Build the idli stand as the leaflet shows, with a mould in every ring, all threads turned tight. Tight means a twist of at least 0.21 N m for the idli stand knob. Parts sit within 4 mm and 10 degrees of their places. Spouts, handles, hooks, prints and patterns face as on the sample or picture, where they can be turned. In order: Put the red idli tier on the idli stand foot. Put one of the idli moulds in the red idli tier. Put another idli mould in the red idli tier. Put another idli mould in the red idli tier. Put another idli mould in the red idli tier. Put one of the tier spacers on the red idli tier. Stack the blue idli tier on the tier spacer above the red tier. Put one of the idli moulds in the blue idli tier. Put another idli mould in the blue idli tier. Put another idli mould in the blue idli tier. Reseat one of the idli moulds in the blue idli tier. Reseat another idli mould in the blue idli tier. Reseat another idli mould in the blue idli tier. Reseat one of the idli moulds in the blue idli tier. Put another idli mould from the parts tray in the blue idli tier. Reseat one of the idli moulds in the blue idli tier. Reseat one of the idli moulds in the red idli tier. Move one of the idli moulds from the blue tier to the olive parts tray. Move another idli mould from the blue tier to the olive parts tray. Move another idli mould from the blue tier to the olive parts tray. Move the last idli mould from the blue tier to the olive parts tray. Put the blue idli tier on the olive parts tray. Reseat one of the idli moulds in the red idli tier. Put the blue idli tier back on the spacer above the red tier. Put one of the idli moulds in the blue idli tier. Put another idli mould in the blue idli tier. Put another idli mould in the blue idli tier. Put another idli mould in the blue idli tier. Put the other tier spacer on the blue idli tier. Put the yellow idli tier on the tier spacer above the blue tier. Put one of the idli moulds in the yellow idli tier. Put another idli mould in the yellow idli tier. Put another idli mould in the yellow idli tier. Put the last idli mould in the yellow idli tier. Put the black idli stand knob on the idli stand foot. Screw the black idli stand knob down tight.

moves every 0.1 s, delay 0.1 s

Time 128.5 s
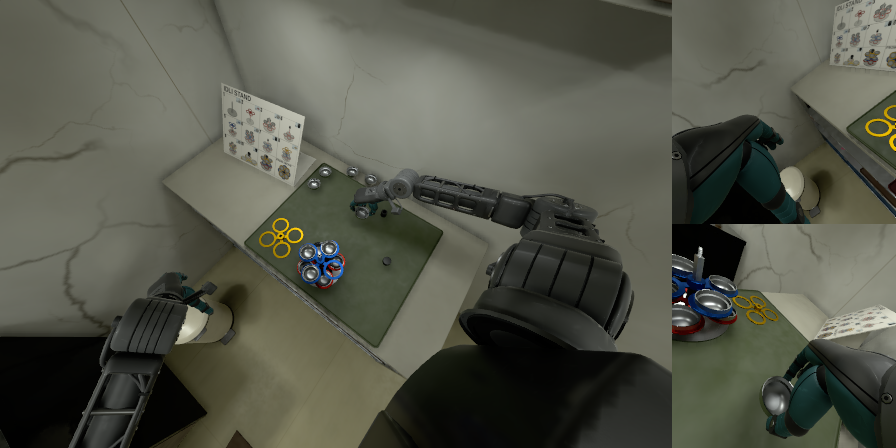C563 R524684358498600501403498523032t515513624i515578625m507543565r490541557e619607308 L413640276500600500577500437096t515512623i521394624m504394625r487393622e414609171

R482490466500480500500
R483490467500481500500m500501499r500501499
R483490466499481500500
R483490466499481500500
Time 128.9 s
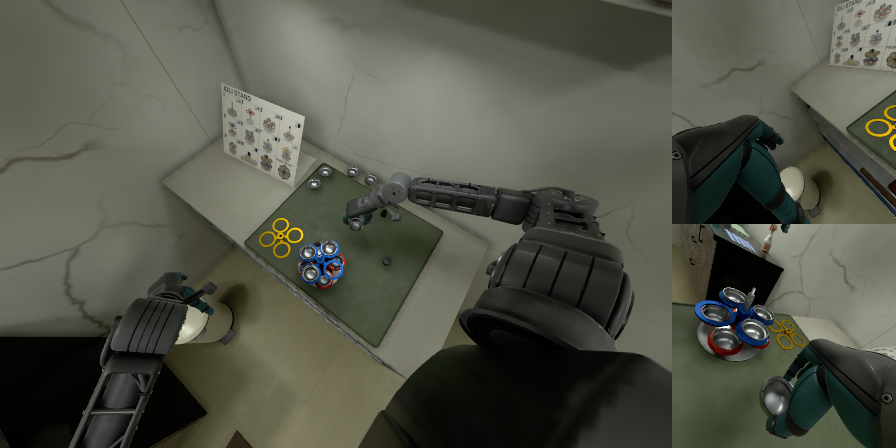C563 R517680344498600501400498496033t515513624i515578625m506545564r490542556e619604311 L413640276500600500577500437096t515512623i521394624m504394625r487393622e414609171

R483490466500481500500
R482490466500481500500
R482490464499481500500
R481489463499481500500
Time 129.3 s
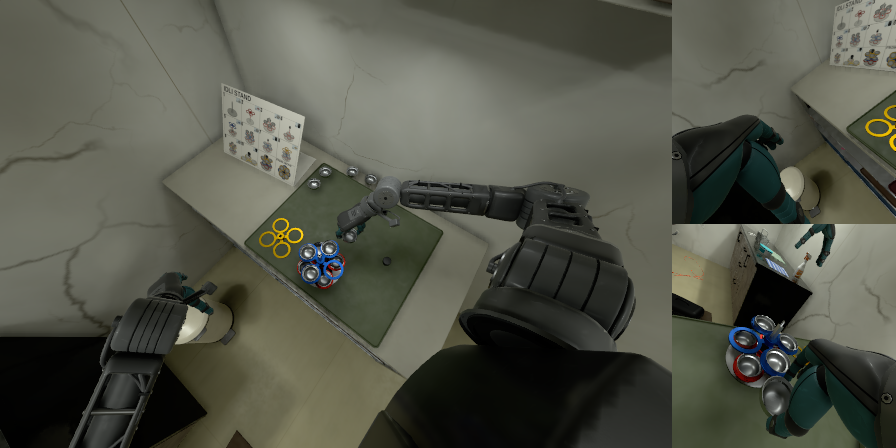C563 R511676330499600500405499470033t515513624i515578625m506545563r490543555e616604314 L413640276500600500577500437096t515512623i521394624m504394625r487393622e414609171

R481490461500481500500
R480491460500481500500
R481495462499483500500
R483499467499486500500
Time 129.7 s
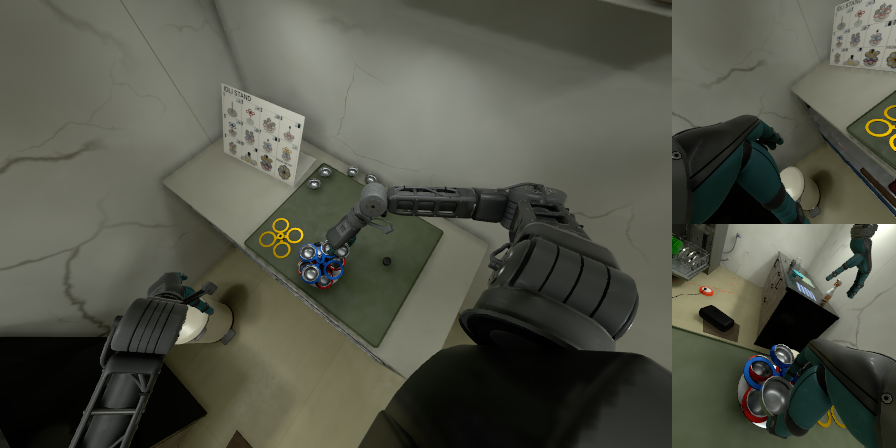C563 R503672314499600500416499446033t515513624i515578625m506545563r490543555e609609317 L413640276500600500577500437096t515512623i521394624m504394625r487393622e414609171

R487506475500490500500
R492510483500493500500
R497509492499496500500
R499503498
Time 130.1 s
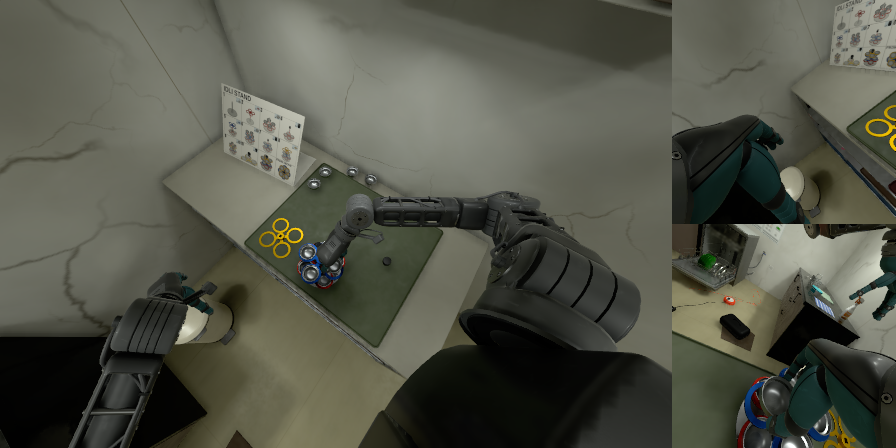C563 R498674304499600499426499433033t515513624i515578625m506545563r490543555e602616316 L413640276500600500577500437096t515512623i521394624m504394625r487393622e414609171

hold
hold
hold
R501509500
R501517501
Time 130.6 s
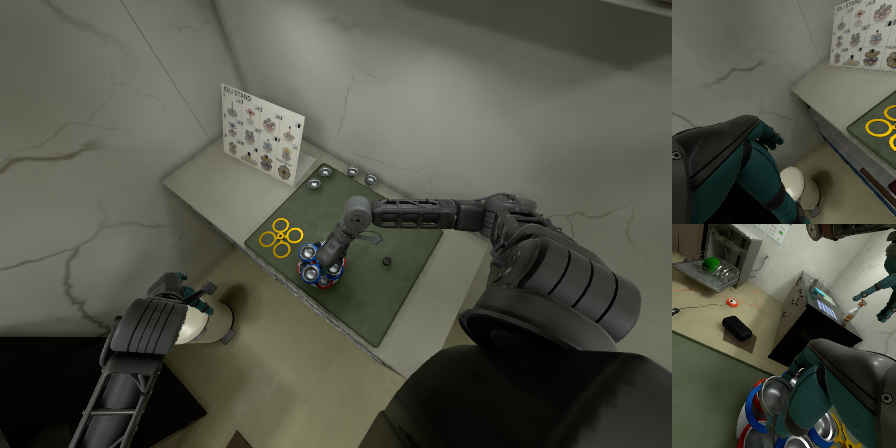C563 R497675303499600498427498432033t515513624i515578625m506545563r490543555e602617316 L413640276500600500577500437096t515512623i521394624m504394625r487393622e414609171

R501520500
R500515500501500500500t500513498i501488498
R500509500t500504500i500496500
Rt500499500i500501500
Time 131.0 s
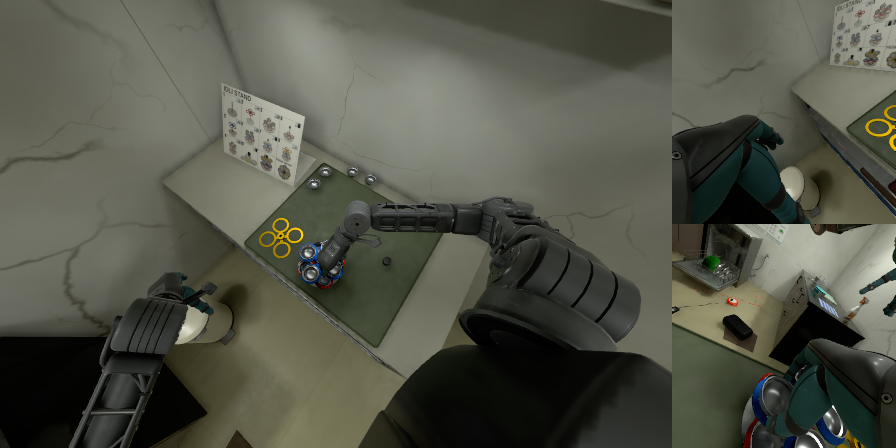C563 R498681303499600498426498432033t515513624i515578625m506545563r490543555e601619314 L413640276500600500577500437096t515512623i521394624m504394625r487393622e414609171

Rt500497500i500503500
Rt500495500i500505500
Rt500495500i500506500m500499505r500498505
Rm500500506r500499505
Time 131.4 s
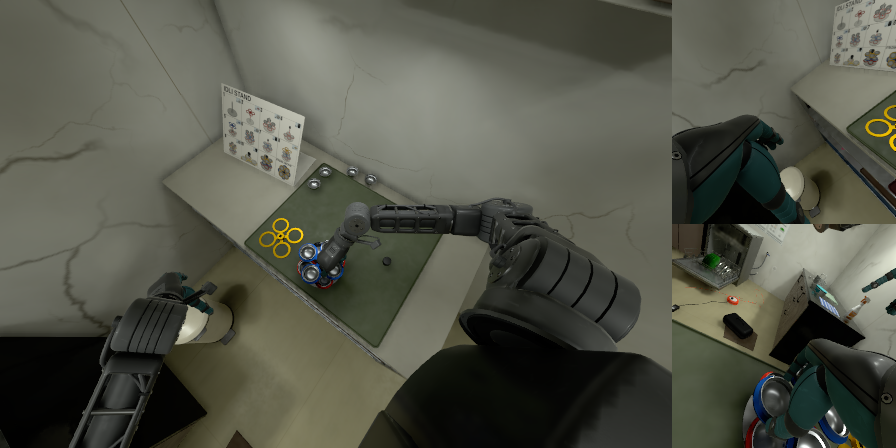C563 R498682303499600499426499432038t515510624i515581625m506545563r490543555e601619314 L413640276500600500577500437096t515512623i521394624m504394625r487393622e414609171

Rt500499500i500502500m500500506r500499505
R500496500499501500500i500501500m500500506r500499506
R500489501498501499500m500499505
R499479502497502499500r500499504
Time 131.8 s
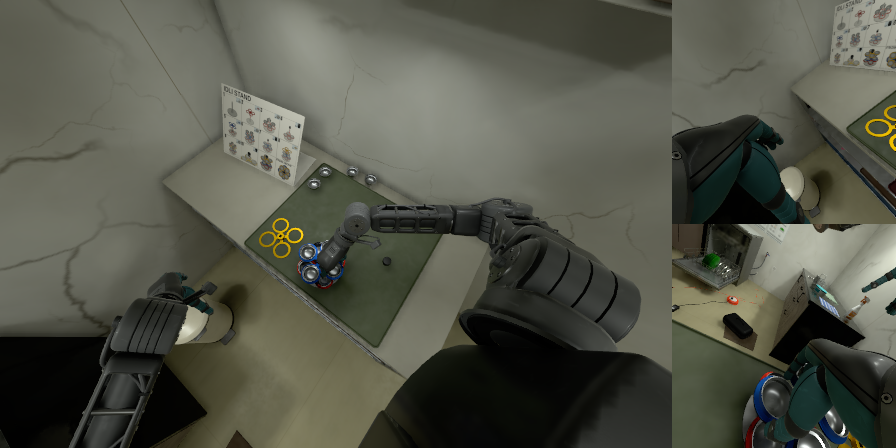C563 R498682303499600499426498433043t515507624i515585625m506545570r490541562e601619314 L413640276500600500577500437096t515512623i521394624m504394625r487393622e414609171

R499470503496504498500
R499467504494505497500m500500501
R499468506494505496500
R498471509494505496500
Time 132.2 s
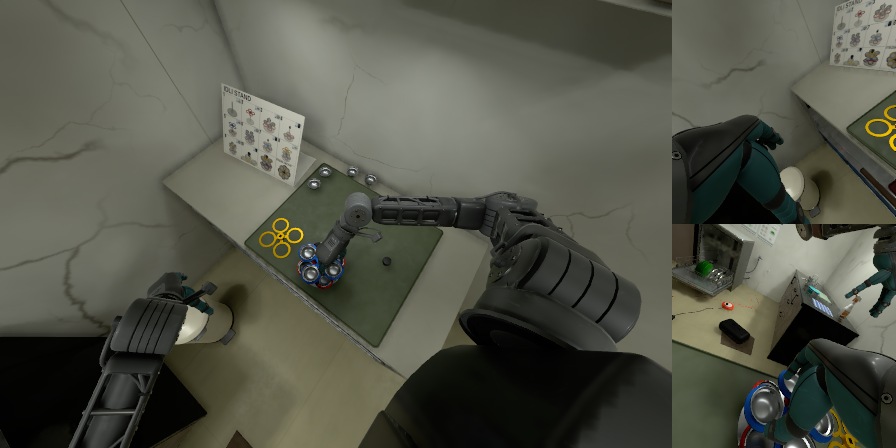C563 R498671304502600493423497436043t515507624i515586625m506544574r490540566e602616317 L413640276500600501577500437096t515512623i521394624m504394625r487393622e414609171

R497474511494505497500
R496479514495504497500
R496484516495504497500
R496488518496504498500
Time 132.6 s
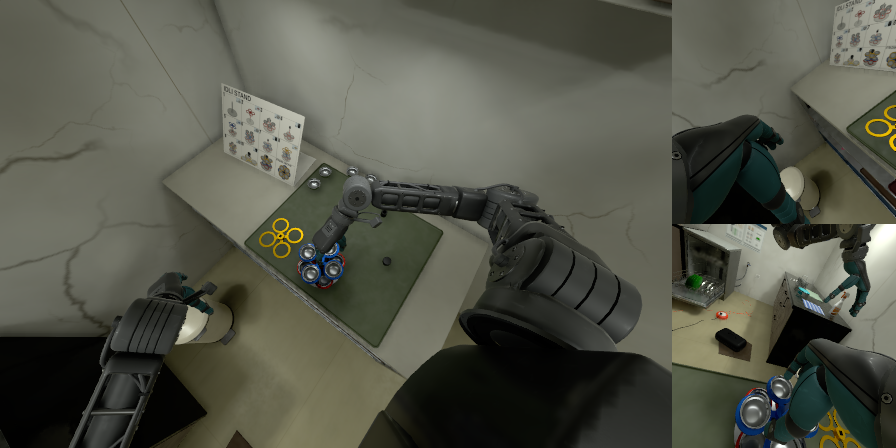C563 R497661308506599485419496442043t515507624i515586625m506544574r490540566e600613320 L413640276500600500577500437096t515512623i521394624m504394625r487393622e414609171

R496492519496503498500
R496498519497503498500
R496503518497502498500
R496509515498502499500
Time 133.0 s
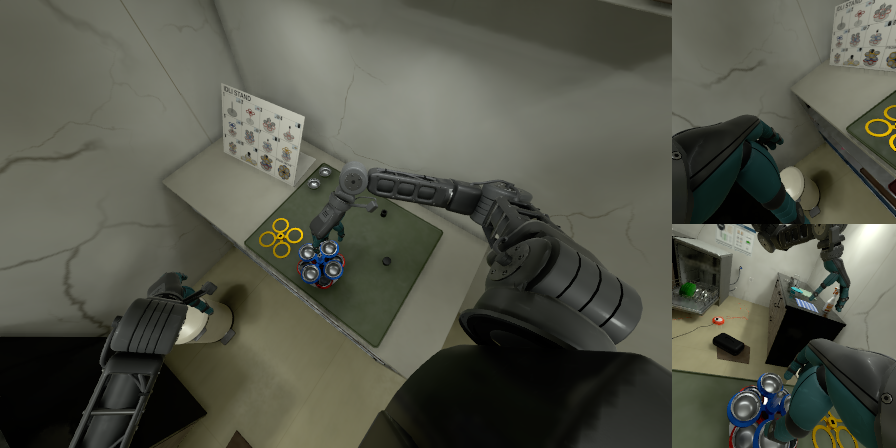C563 R495657315508598480416495446043t515507624i515586625m506544574r490540566e597613322 L413640276500600500577500437096t515512623i521394624m504394625r487393622e414609171

R497514513498501499500
R498520511
R499525508
R499529505
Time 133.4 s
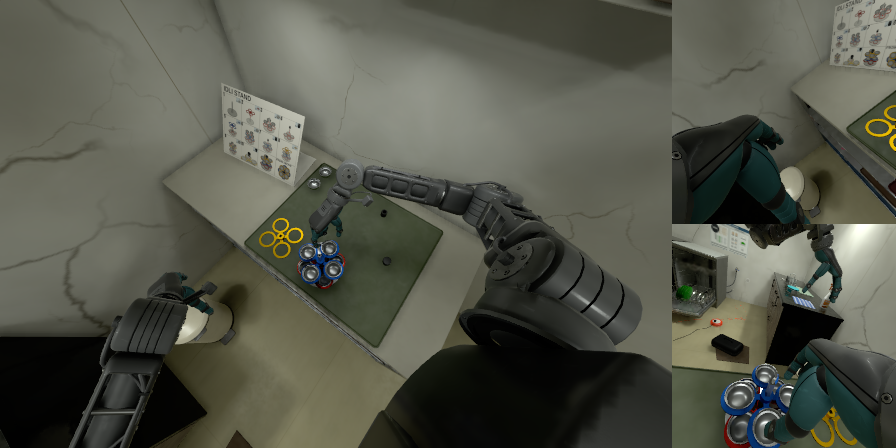C563 R494662321509597476415495447043t515507624i515586625m506544574r490540566e594616322 L413640276500600500577500437096t515512623i521394624m504394625r487393622e414609171

R499532503
R499526502
R500514501
hold
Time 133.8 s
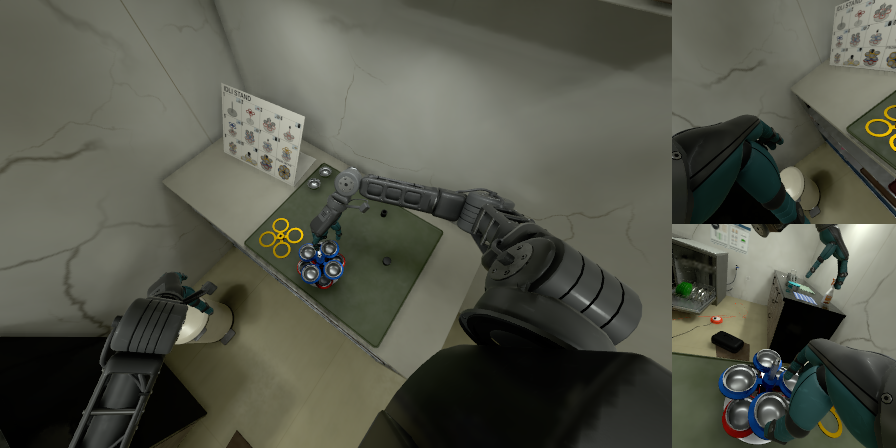C563 R493674322509597476415495447043t515507624i515586625m506544574r490540566e591620320 L413640276500600500577500437096t515512623i521394624m504394625r487393622e414609171

hold
R500500500
R500501500
R500507500
